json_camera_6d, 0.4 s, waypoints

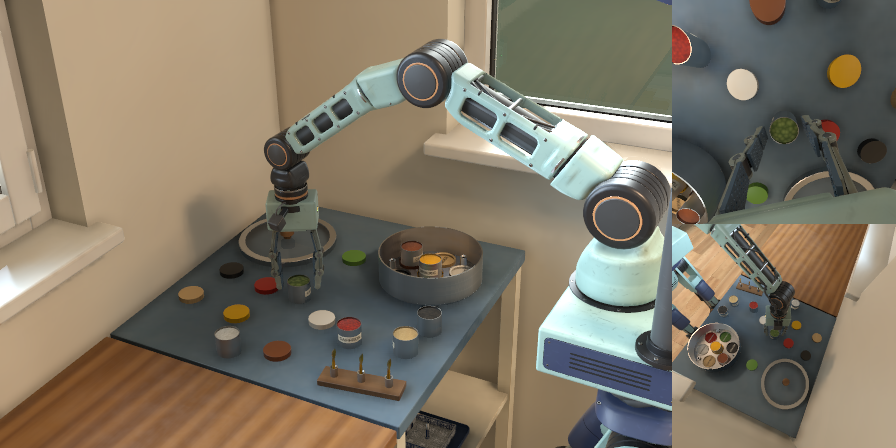R -75 106 1803, 5 88 47, -100 2 7, 62. Base. Camera 990, -5 -88 -47
{"arm": {"position": [-0.075, 0.106, 1.803], "rotation": [-0.050, 0.475, -0.879, -0.997, 0.021, 0.068], "gripper": 0.062}, "base": [0.000, 0.000, 0.000]}

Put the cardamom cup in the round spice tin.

{"arm": {"position": [-0.075, 0.106, 1.803], "rotation": [-0.049, 0.475, -0.878, -0.997, 0.021, 0.067], "gripper": 0.040}, "base": [0.000, 0.000, 0.000]}
